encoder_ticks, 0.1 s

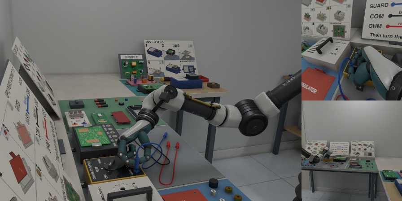R joints 34 21 77 60 -70 6, 618 -239 914, 2 68 -74, 100 5 7, 2, tips 18 34 106, 18 57 108, 6 45 64, -10 43 56, -22 42 51. Torso joints 356. Base. Camera 858 456 1328, -35 -89 -29, -94 35 6
2436,2291,2925,2735,1251,2112,2,18,34,106,18,57,108,6,45,64,-10,43,56,-22,42,51,356,0,0,2048

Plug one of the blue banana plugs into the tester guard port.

2436,2290,2923,2734,1251,2111,0,18,41,102,20,50,105,6,45,63,-10,43,56,-21,42,51,356,0,0,2048
